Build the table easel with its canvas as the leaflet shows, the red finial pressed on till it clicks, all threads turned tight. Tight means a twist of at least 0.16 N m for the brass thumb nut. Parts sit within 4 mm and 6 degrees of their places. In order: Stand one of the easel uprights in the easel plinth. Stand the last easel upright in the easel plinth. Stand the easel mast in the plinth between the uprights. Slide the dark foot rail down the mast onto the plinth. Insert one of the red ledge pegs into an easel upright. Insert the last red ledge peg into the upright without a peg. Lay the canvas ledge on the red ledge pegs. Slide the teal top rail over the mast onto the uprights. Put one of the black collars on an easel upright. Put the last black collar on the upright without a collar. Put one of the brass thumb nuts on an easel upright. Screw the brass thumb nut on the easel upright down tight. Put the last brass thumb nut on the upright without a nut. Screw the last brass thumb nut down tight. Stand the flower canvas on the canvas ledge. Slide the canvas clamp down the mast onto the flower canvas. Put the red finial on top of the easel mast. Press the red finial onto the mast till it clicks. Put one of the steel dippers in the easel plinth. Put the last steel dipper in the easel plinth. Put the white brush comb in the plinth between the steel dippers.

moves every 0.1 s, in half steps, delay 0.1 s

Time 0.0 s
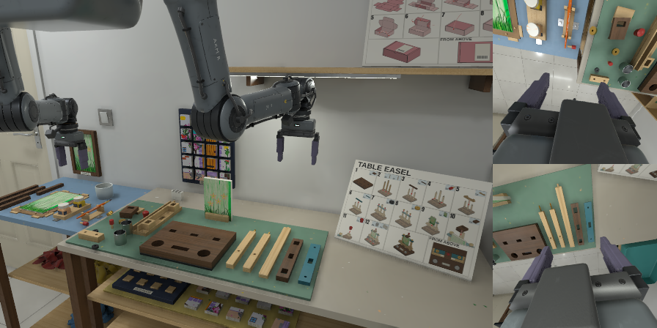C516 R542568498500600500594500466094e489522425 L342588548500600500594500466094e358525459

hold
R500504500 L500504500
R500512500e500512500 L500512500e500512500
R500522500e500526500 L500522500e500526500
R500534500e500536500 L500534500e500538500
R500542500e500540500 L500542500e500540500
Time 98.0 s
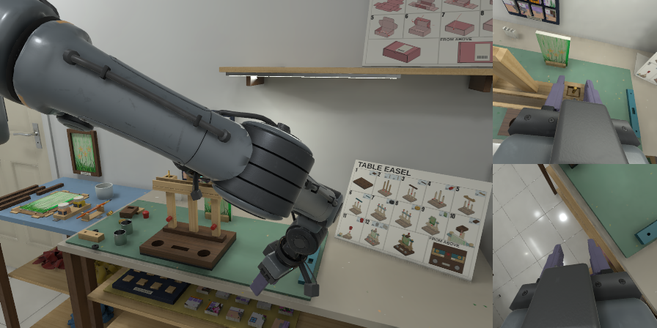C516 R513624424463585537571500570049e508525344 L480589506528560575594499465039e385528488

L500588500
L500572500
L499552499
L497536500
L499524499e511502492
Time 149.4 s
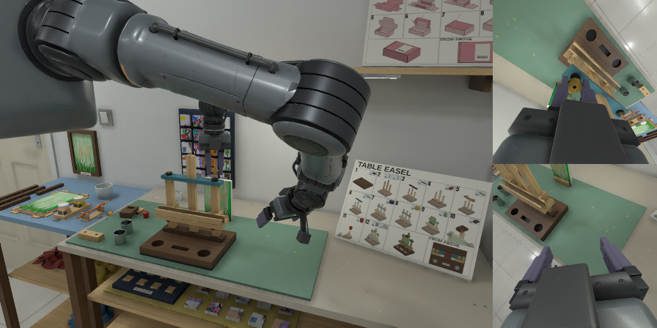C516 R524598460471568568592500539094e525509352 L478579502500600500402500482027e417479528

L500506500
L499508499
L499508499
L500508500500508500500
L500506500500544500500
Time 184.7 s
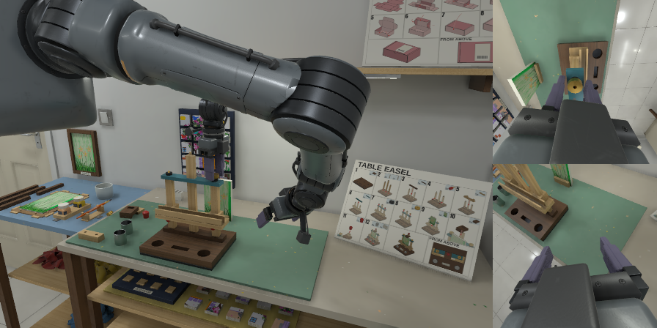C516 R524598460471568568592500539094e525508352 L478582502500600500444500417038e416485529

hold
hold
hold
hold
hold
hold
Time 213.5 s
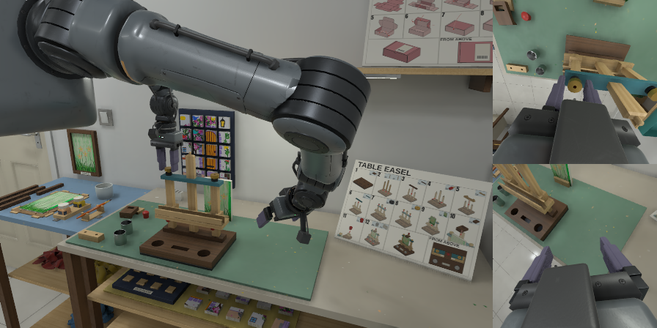C516 R524598460471568568592500539094e525508352 L438581517500600500594500466038e384468545

L500502500500398500500
L500500500500398500500
L500500500500396500500
L500500500500396500500
L500500500500396500500e493514504
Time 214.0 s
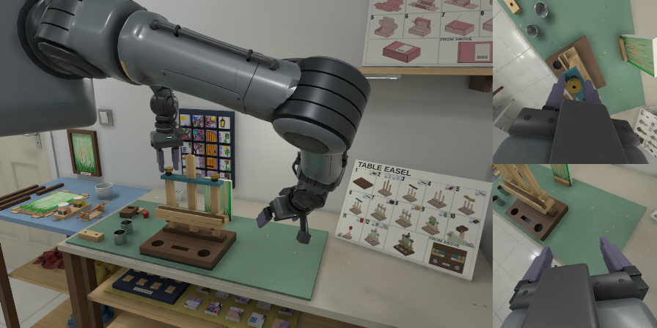C516 R524598460471568568592500539094e525508352 L438581517500600500581500558038e382473546

L500500500500396500500
L500500500500394500500
L500500500500394500500
L500500500500396500500e496514501
L500500500501396499500
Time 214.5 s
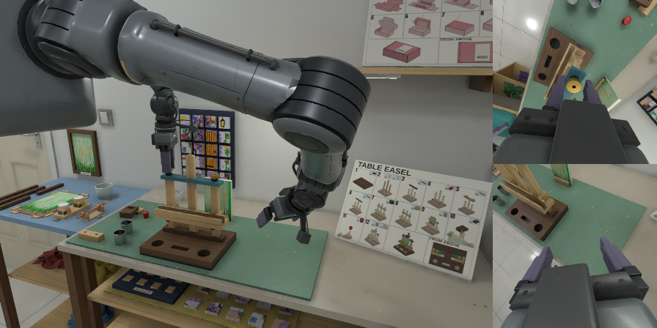C516 R524598460471568568592500539094e525508352 L438581517500600500494500600038e380479547

L500500500500396500500
L500500500500396500500
L500500500501396501500e497512503
L499500499500394500500
L500500500500396500500
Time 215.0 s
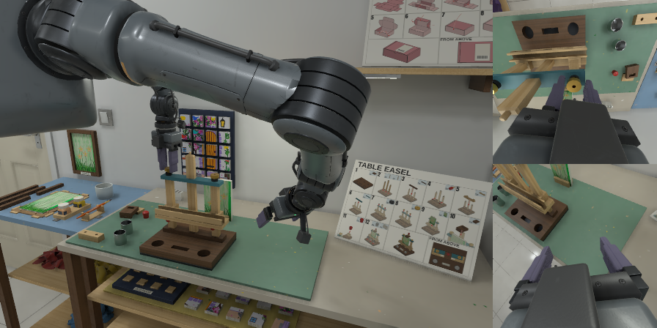C516 R524598460471568568592500539094e525508352 L438581517500600500413500549038e379483548

L500502500500396500500e499504501
L501500499500396500500e504486499
L500498500500396500500
L500500500500394500500e499506499
L500500500500394500500e501496499
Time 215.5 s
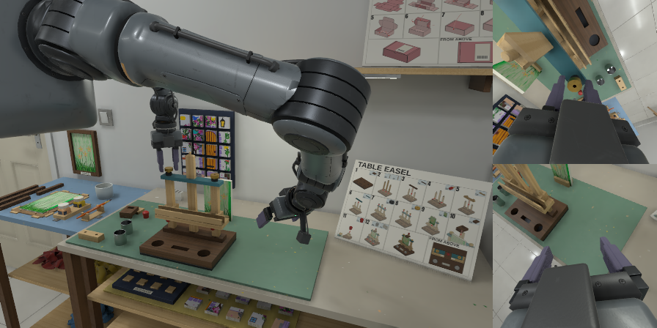C516 R524598460471568568592500539094e525509352 L438581517500600500412500452038e378484548

Re501498504 L501500501500396500500e504490499
L500500500500396500500
L499500499500396500500
L500500500500402500500e497502500
L501500501500440500500
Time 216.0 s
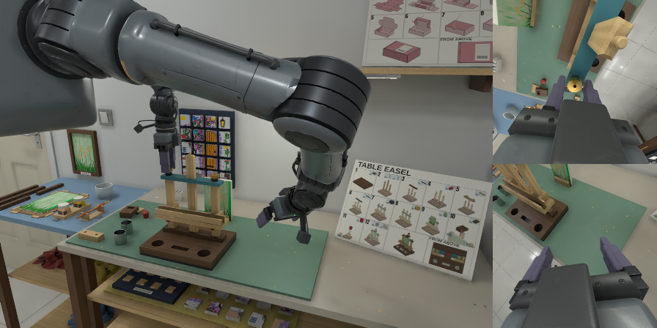C516 R524598460471568568592500539094e525508352 L438581517501600500493500400038e378485548

L500500500500480500500
hold
L500500500500500500483
hold
hold
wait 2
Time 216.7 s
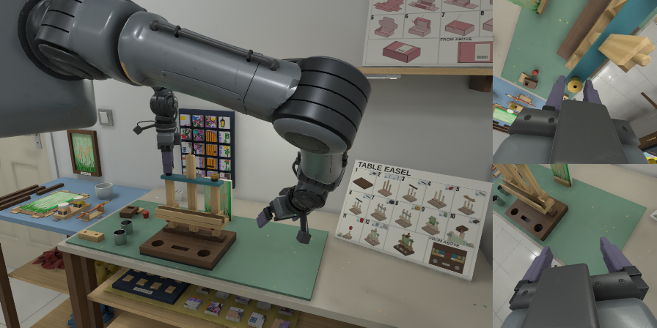C516 R524598460471568568592500539094e525508352 L438581517500600500511500401038e378484548

hold
L500500500500508500500
L500500500500544500500e504488499
L500500500500584500493
L500500500500602500504
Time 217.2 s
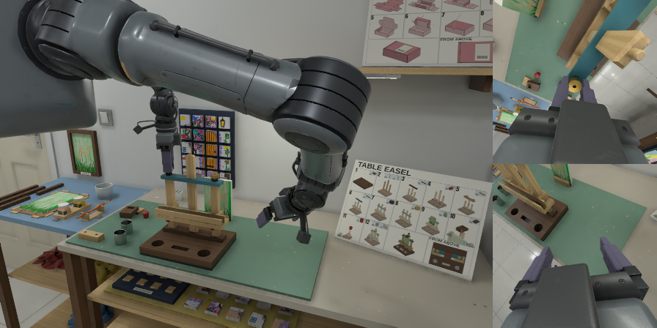C516 R524598460471568568592500539094e525508352 L438581517500600500496500400025e378483548

L500500500500604500500e504486499
L500500500500604500500
L500500500500606500500e506480497
L500500500501606501500
L499500499501604501500
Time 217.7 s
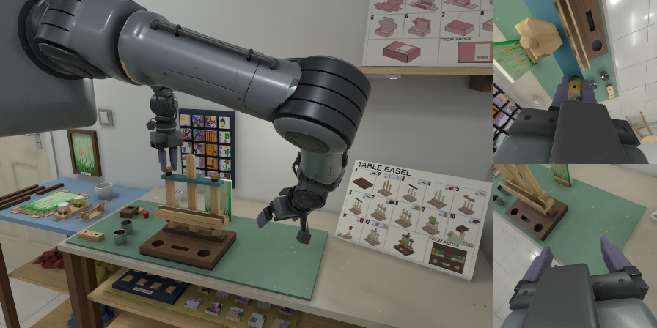C516 R524598460471568568592500539094e525508352 L438581517501600500414501449025e380479547

L499500499500604500500e506482497
L499500501499604501500
L499500501499604501500
L499500501501606501500e511480494
L499500499501606501500
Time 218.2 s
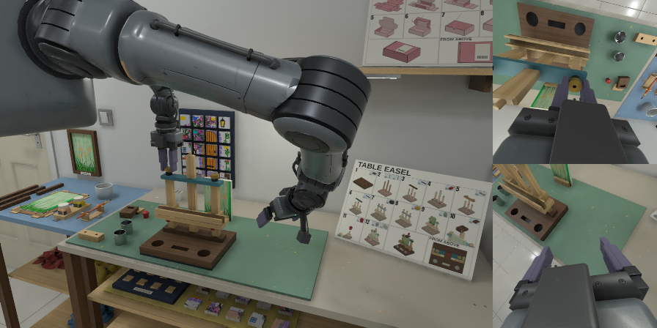C516 R524598460471568568592500539094e525508352 L438581517501600500411501545025e381475547

L500498500501604501500
L499498501500604500500e501500499
L499498501500604500500
L499498501500606500500
L500498500501606501500e499502501
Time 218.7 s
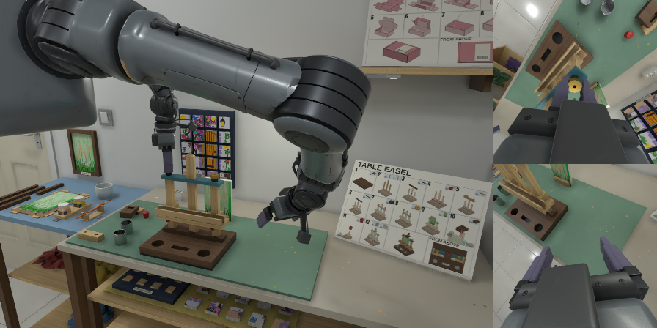C516 R524598460471568568592500539094e525508352 L438581517501600500491500600025e383472546

L500498500501604501500
L499498501500604500500
L500498503500606500500e500504500
L501498501501604501500
L500498500500604500500
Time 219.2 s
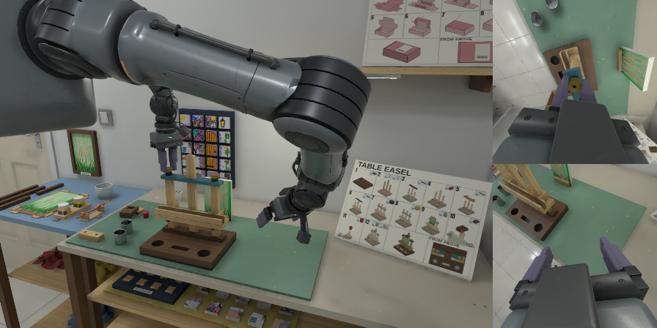C516 R524598460472568568592500539094e525508352 L438581517500600500580500561025e383472546

L500498500500606500500
L500498500500606500500
L500498500500598500500
L500498500500560500500
L500498500501520501500
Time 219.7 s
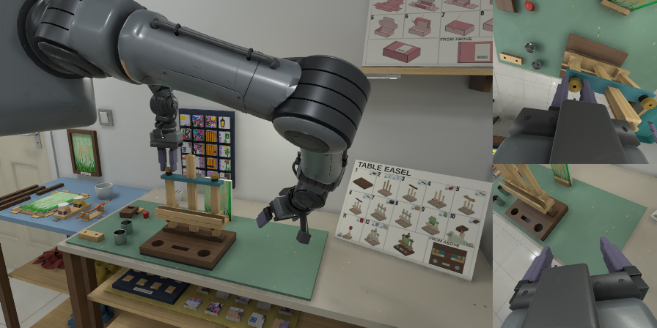C516 R524598460471568568592500539094e525508352 L438581517501600500594499467025e385468545

hold
hold
hold
hold
L499498501500500500500
hold
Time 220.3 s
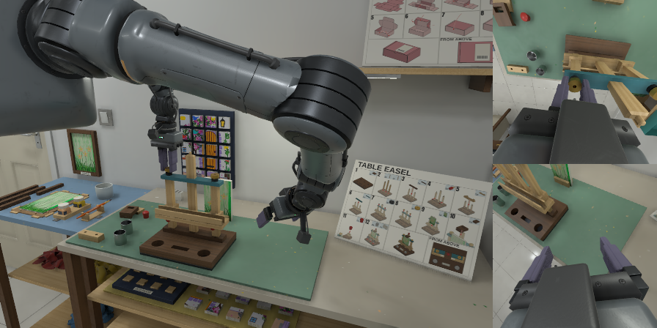C516 R524598460471568568592500539094e525508352 L438581517500600500591500459025e385468544

L499496501
hold
hold
L500498503500500500513
hold
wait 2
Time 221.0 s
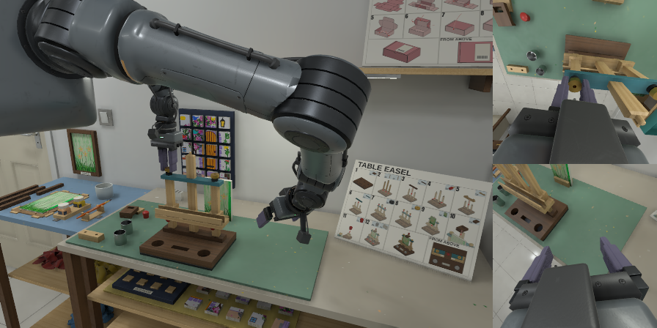C516 R524598460471568568592500539094e525508352 L438581517500600500591500459025e385468545

hold
hold
L499500499500492500500
L499500499500456500500
L500500500500416500500e493510504
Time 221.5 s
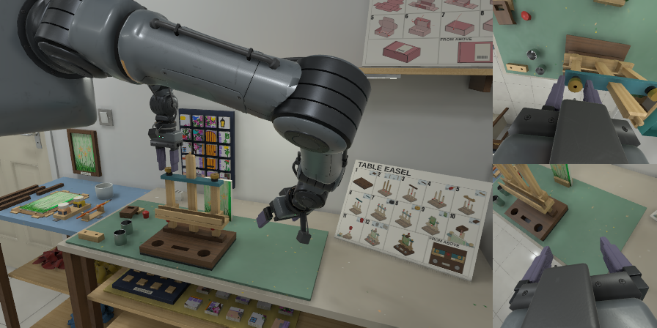C516 R524598460471568568592500539094e525508352 L438581517500600500594500466038e384468545

L500500500500398500500
L500500500500396500500
L500500500500396500500
L500500500500394500500
L500500500500396500500e493514504
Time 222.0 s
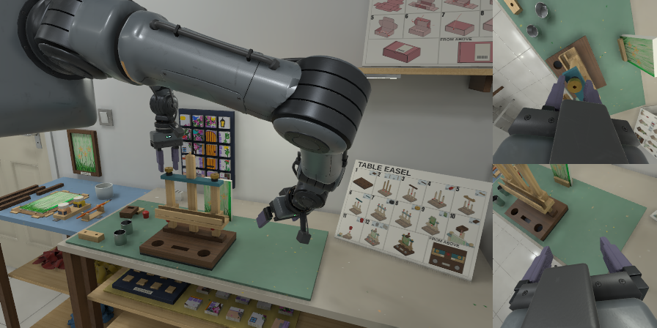C516 R524598460471568568592500539094e525508352 L438581517500600500581500558038e382473546

L500502500500396500500
L500500500500396500500
L500500500500396500500
L500500500500394500500e494512503
L500502500500394500500
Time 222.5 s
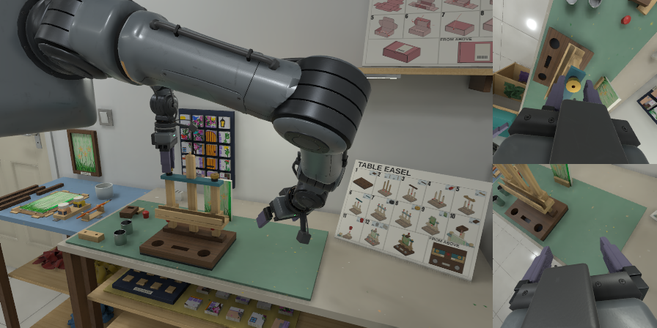C516 R524598460471568568592500539094e525508352 L438581517500600500495500600038e380478547

L500500500500396500500
L500500500500396500500
L500500500500396500500e497514500
L500500500501396501500
L500500500500394500500
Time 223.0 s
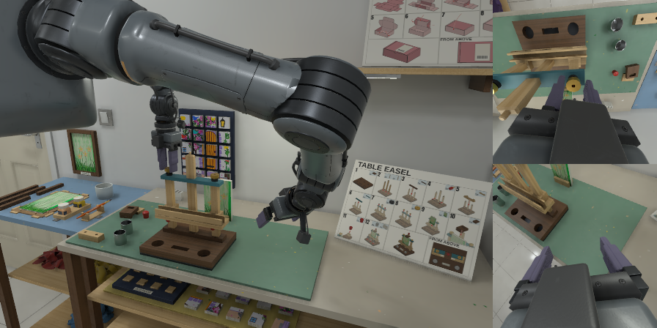C516 R524598460471568568592500539094e525508352 L438581517500600500413500549038e378482548

Re500498500 L500500500500396500500e496512501
Re500498500 L500502500500396500500e504490499
L501500499500396500500
Re500500500 L500500500500396500500e500504500
L497502500500394500500
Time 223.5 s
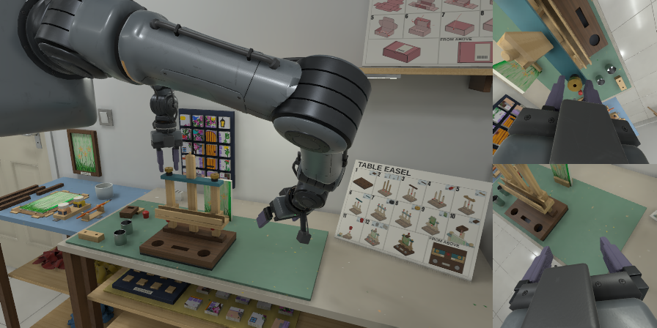C516 R524598460471568568592500539094e525508352 L438581517500600500412500452038e378484548

Re500500500 L500500500500394500500e504494499
L501500499500396500500
Re500500500 L503498500500396500500e501502499
L500500500500402500500
L500500500500440500500
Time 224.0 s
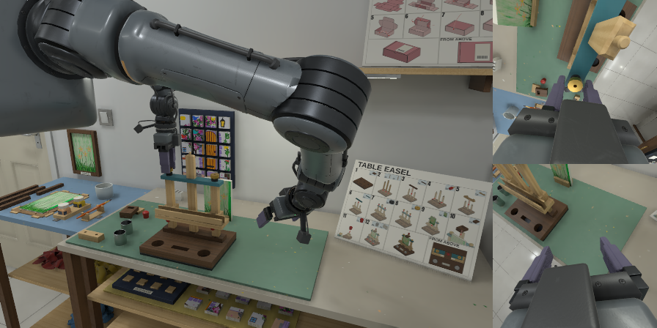C516 R524598460471568568592500539094e525508352 L438581517500600500493500400038e378484548

L499500501500480500500
L499500501
L500500500500500500482
hold
hold
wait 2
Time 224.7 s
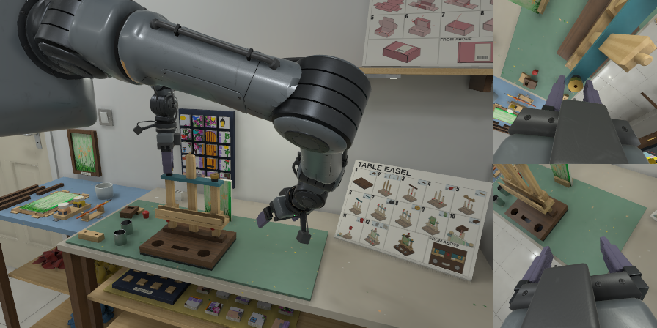C516 R524598460471568568592500539094e525508352 L438581517500600500511500401038e378485548

hold
L500500500500508500500
L500500500500546500500
L500500500500584500490e504484499
L500500500500600500500
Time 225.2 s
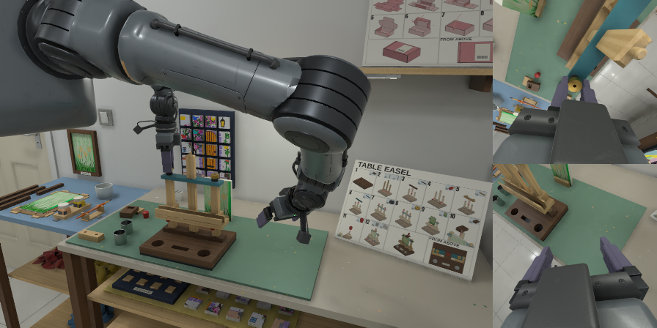C516 R524598460471568568592500539094e525508352 L438581517500600500495500400027e378485548

L500500500500604500500
L500500500500606500500e510482496
L500500500500606503500
L499500499500604503500
L499500499500604500500
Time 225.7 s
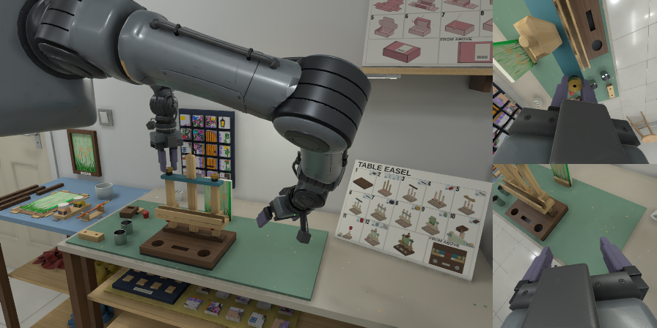C516 R524598460471568568592500539094e525508352 L438581517500600500414501450027e380480548

L497500500500606500500e507480496
L499500501499604501500
L499500501499604501500
L497500500501604501500
L497500500501604501500e511478494
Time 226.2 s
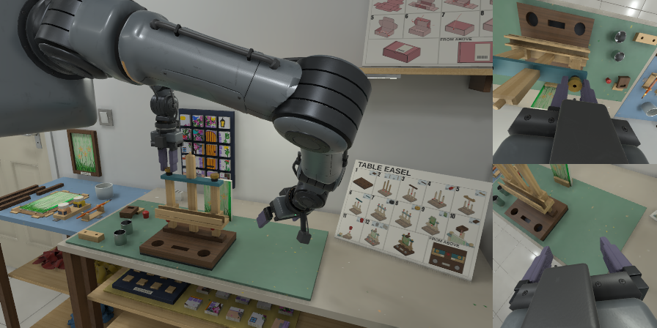C516 R524598460471568568592500539094e525508352 L439581517501600500411501546027e381476547

L497500500501606501500
L499500501501606501500
L497500503501604501500e499498501
L497498503500604500500
L497498503501604501500
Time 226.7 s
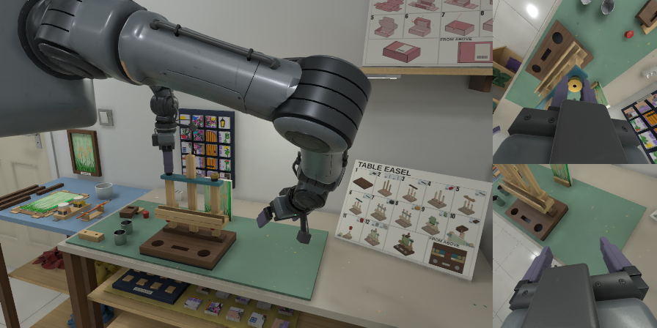C516 R524598460472568568592500539094e525508352 L438581517500600500491500600027e383473546

L499498501501604501500e504502499
L499498501500604500500
L499498501500606500500
L499498501500606500500e501498499
L499498501500604500500e496506501
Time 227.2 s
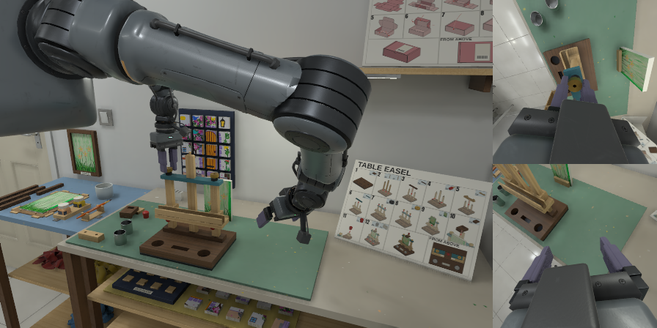C516 R524598460471568568592500539094e525508352 L438581517500600500579500561027e383471546

L499498501500604500500
L499498501501606501500
L500498500501598501500
L500498500501560501500
hold
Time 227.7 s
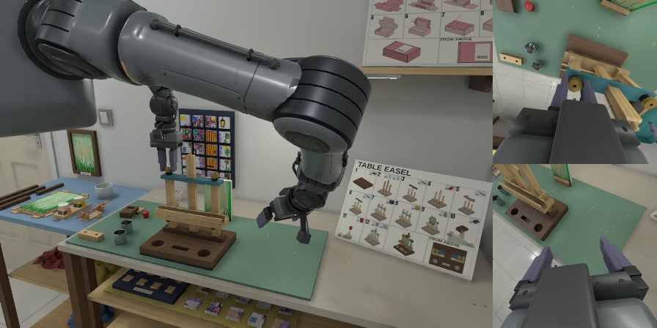C516 R524598460471568568592500539094e525508352 L438582517501600500595499467027e384470545

hold
L499498501500500500500
hold
hold
L499498501500500500511
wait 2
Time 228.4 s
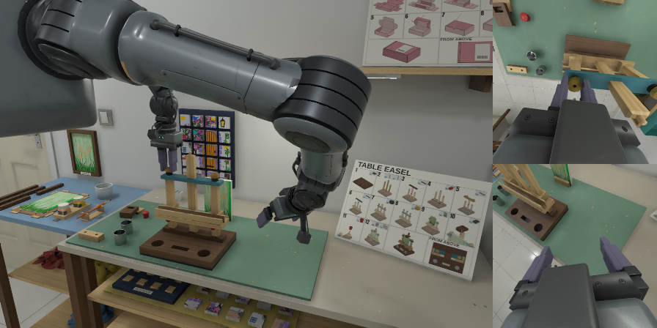C516 R524598460471568568592500539094e525508352 L438582517501600500591499459027e384470545

hold
L500500500499492501500
L500500500500456500500
L500500500500416500500
L501500499500398500500e496514504
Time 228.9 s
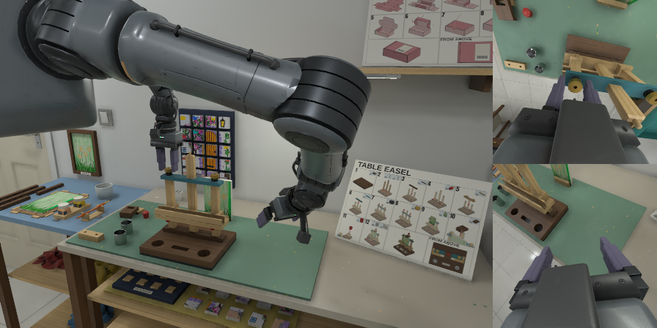C516 R524598460471568568592500539094e525508352 L438581517500600500596500473038e383470545

L500502500500396500500
L501500501500396500500
L499502501500396500500
L500500500500396500500
L500500497500394500500e494512503
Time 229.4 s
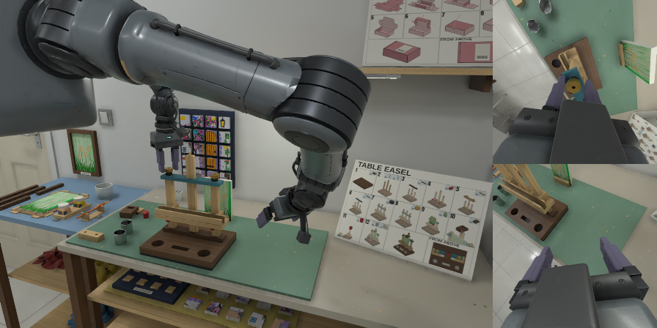C516 R524598460471568568592500539094e525508352 L438581517500600500575500566038e381476547

L501500499500394500500
L500500500500396500500
L500500500500396500500
L500500500501396501500e497514503
L500502500500396500500
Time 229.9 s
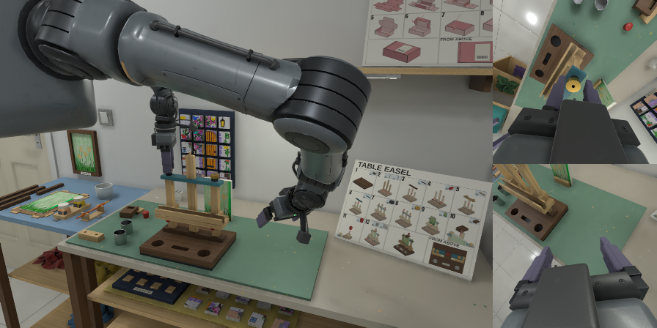C516 R524598460471568568592500539094e525508352 L438581517500600500484500599038e379481548

L500500500500396500500
Re500502500 L499502501500394500500e497512500
L500500500501394501500
Re500500500 L500500500501396501500e500508500
Re500500500 L501500499500396500500e503492500
